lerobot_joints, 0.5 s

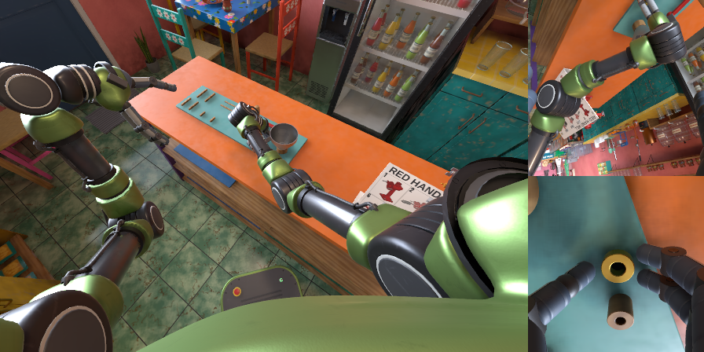R joints -15 37 59 -41 -89 -101, 688 -136 30, -1 -3 -100, -40 92 -2, 34, tips 0 -26 145, 12 25 147, -12 25 147. L joints 11 36 128 52 -104 -157, 539 134 416, 6 -63 -78, 91 -28 29, 126, tips 0 75 145, 12 -74 147, -12 -74 146. Torso joints 653. Base. Camera 101 -14 782, 49 -12 -87, -23 -97 0
{"right_j1.pos": -15.1, "right_j2.pos": 36.7, "right_j3.pos": 58.9, "right_j4.pos": -41.1, "right_j5.pos": -89.4, "right_j6.pos": -100.7, "right_grip.pos": 27, "right_thumb_x.pos": 0.0, "right_thumb_y.pos": -26.1, "right_thumb_z.pos": 145.4, "right_index_x.pos": 11.5, "right_index_y.pos": 24.8, "right_index_z.pos": 146.7, "right_middle_x.pos": -11.5, "right_middle_y.pos": 24.8, "right_middle_z.pos": 146.6, "left_j1.pos": 10.8, "left_j2.pos": 35.9, "left_j3.pos": 127.6, "left_j4.pos": 52.5, "left_j5.pos": -104.3, "left_j6.pos": -157.1, "left_grip.pos": 100, "left_thumb_x.pos": 0.0, "left_thumb_y.pos": 75.2, "left_thumb_z.pos": 145.2, "left_index_x.pos": 11.5, "left_index_y.pos": -74.2, "left_index_z.pos": 146.6, "left_middle_x.pos": -11.5, "left_middle_y.pos": -74.0, "left_middle_z.pos": 146.3, "t1.pos": 653.1, "forward.pos": 0.0, "left.pos": 0.0, "turn_left.pos": 0.0}

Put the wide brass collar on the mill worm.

{"right_j1.pos": -15.1, "right_j2.pos": 36.7, "right_j3.pos": 58.6, "right_j4.pos": -41.1, "right_j5.pos": -89.2, "right_j6.pos": -100.5, "right_grip.pos": 17, "right_thumb_x.pos": 0.0, "right_thumb_y.pos": -18.9, "right_thumb_z.pos": 145.4, "right_index_x.pos": 11.5, "right_index_y.pos": 17.9, "right_index_z.pos": 146.8, "right_middle_x.pos": -11.5, "right_middle_y.pos": 18.1, "right_middle_z.pos": 146.5, "left_j1.pos": 10.8, "left_j2.pos": 35.9, "left_j3.pos": 127.5, "left_j4.pos": 52.4, "left_j5.pos": -104.3, "left_j6.pos": -157.1, "left_grip.pos": 100, "left_thumb_x.pos": 0.0, "left_thumb_y.pos": 75.2, "left_thumb_z.pos": 145.2, "left_index_x.pos": 11.5, "left_index_y.pos": -73.6, "left_index_z.pos": 146.6, "left_middle_x.pos": -11.5, "left_middle_y.pos": -73.9, "left_middle_z.pos": 146.3, "t1.pos": 653.1, "forward.pos": 0.0, "left.pos": 0.0, "turn_left.pos": 0.0}
